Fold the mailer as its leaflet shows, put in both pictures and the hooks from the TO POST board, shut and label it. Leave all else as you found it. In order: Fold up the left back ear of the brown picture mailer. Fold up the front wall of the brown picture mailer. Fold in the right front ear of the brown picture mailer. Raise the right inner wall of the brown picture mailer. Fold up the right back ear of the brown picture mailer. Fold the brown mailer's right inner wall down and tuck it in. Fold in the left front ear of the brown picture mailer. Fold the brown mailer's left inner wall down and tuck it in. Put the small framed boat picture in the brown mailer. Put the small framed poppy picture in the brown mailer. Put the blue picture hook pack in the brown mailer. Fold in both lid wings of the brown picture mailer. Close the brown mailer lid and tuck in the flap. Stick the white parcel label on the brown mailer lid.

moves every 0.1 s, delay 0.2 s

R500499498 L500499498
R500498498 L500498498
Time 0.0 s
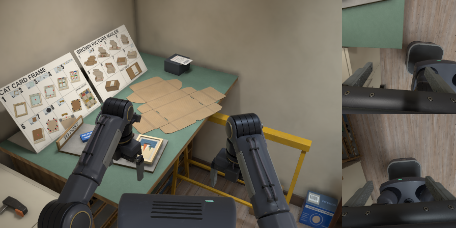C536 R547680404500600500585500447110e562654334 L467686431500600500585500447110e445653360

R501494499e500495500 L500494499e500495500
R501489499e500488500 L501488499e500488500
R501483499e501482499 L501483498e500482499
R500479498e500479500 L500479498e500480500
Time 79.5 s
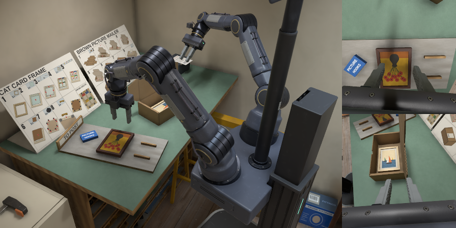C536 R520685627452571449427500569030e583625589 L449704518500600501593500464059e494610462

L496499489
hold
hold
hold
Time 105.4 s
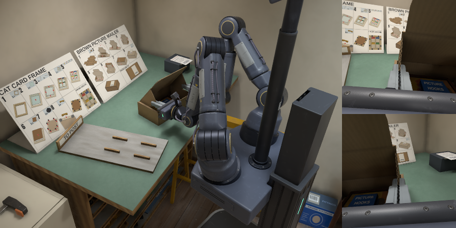C536 R519706598428512568569501572002e569625580 L483706560427512567567499574002e540623518

hold
hold
hold
hold
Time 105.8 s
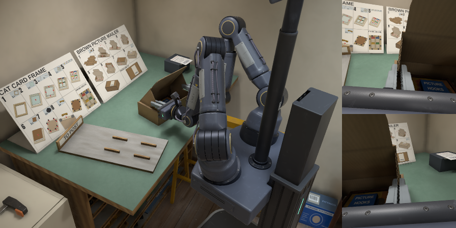C536 R519706598428512568569501572002e569625579 L482706560427512567567499574016e540623518

hold
L504499495
L511497489
L513494486496502500540
L508490487488505500540
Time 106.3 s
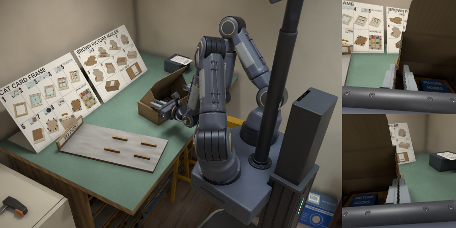C536 R519706599428512568569501572002e569625579 L484706558427512567567499574016e541622518

L502487489480508499540
L498485491474511499540
L495484491471512499540
L494484491470513499529
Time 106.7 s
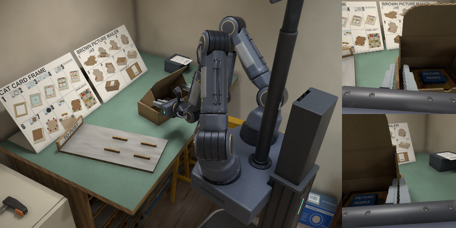C536 R519706599428512568569501572002e569625580 L486701554434531569575517564028e540608499

L495484490469513498500
L496485489470513498500
L497484491470514498500
L497481492470514498500
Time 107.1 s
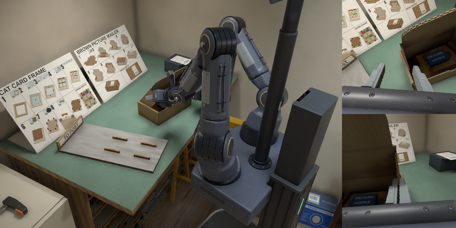C536 R519706598428512569569501572002e569625580 L483694550447560560585538536057e542598475

L498480494472515497500e525505509
L499480498474518495500
L501480503476520493500
L505478509477522491500
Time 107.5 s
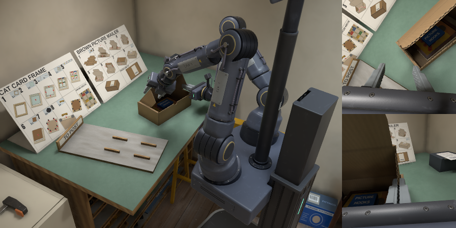C536 R519706599428512568569501572002e569625580 L482686548463583541591542497057e552599476

L506478511479523490500
L506478511480524490500
L508478514481523490500
L510478520481522489500e479518544
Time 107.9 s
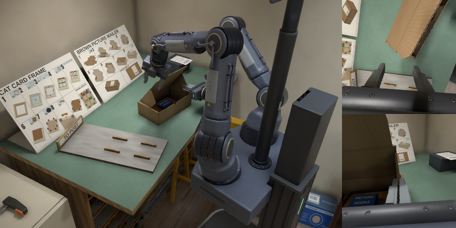C536 R519706598428512568569501572002e569625580 L484677553486597520587522456057e542600483

Re503501503 L513484530485518491500e484524549
L518493541491511495500
L521501547
L521504547
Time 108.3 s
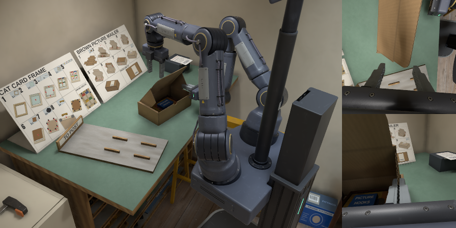C536 R519706598428512568569501572002e570625580 L489670566500600500574500432057e535609502

L517508538
L511513524
L505513510
L502507503
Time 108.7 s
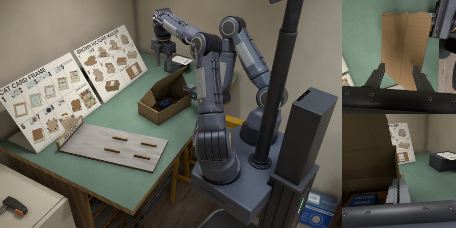C536 R519706598428512568569501572002e570625580 L496674582500600500573500432057e534618513

hold
hold
hold
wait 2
L499499498
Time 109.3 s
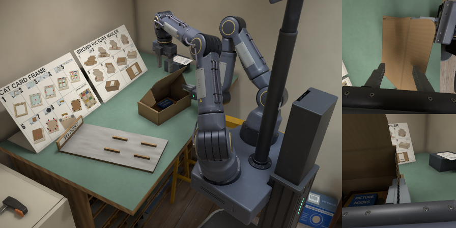C536 R519706598428512568569501572002e570625580 L497676583500600500573500432057e535619514

hold
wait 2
L501506499
L502512498
L504512496
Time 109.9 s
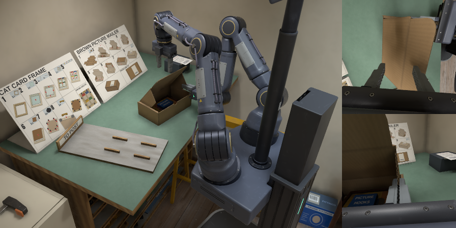C536 R519706598428512568569501572002e570625580 L496676583500600500573500432057e535619514

L506509494e508498499
L508509492
R500499499 L508511492
L507513493
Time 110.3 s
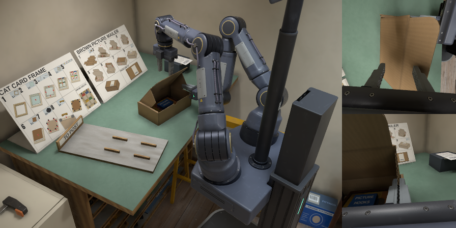C536 R519706598428512568569501572002e569625580 L498681581500600500573500432057e538617513

L505515494
L503516496
L502516497
L500516499
